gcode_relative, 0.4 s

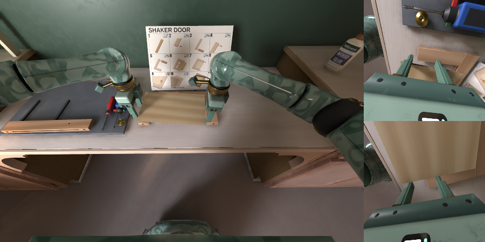R 543 -108 847, 1 8 -100, 100 -7 1, 56. L 562 184 846, 0 -7 -100, 100 -7 1, 56. Base. Head 0 53. Camera 181 0 1270, 60 0 -80, 0 -100 0

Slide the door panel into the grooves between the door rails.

T2 G91 G1 X0.0 Y0.0 Z0.0 A0.0 B0.0 C0.0 S56.0
M100 (base) -5.1 -39.9 0.0
